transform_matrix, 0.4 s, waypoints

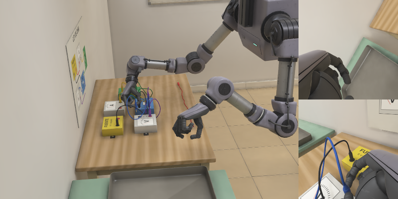R 578 -196 89, -37 59 -71, 91 38 -16, 0, tips 14 35 108, 22 55 110, 5 45 63, -12 43 55, -28 40 50. L 463 361 208, 21 38 -90, -96 24 -12, 10, tips 15 -29 108, 22 -64 110, 5 -43 74, -11 -40 66, -27 -38 59. Base. Camera 753 1491 918, -13 -90 -42, -98 17 -6
right matrix: -0.180 0.909 -0.375 0.578 0.706 0.385 0.594 -0.196 0.685 -0.158 -0.711 0.089; gripper: 0.000; thumb: 0.014 0.035 0.108; index: 0.022 0.055 0.110; middle: 0.005 0.045 0.063; ring: -0.012 0.043 0.055; little: -0.028 0.040 0.050
left matrix: -0.175 -0.963 0.205 0.463 -0.890 0.244 0.385 0.361 -0.420 -0.115 -0.900 0.208; gripper: 0.010; thumb: 0.015 -0.029 0.108; index: 0.022 -0.064 0.110; middle: 0.005 -0.043 0.074; ring: -0.011 -0.040 0.066; little: -0.027 -0.038 0.059
base: 0.000 0.000 0.000

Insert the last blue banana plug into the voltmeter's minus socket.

right matrix: -0.178 0.914 -0.365 0.578 0.708 0.377 0.598 -0.196 0.684 -0.152 -0.714 0.088; thumb: 0.016 0.042 0.105; index: 0.021 0.047 0.105; ring: -0.012 0.042 0.056; little: -0.027 0.040 0.051
left matrix: -0.175 -0.963 0.205 0.463 -0.890 0.244 0.384 0.361 -0.420 -0.115 -0.900 0.209; gripper: 0.011; thumb: 0.015 -0.028 0.108; index: 0.022 -0.065 0.109; little: -0.027 -0.038 0.060
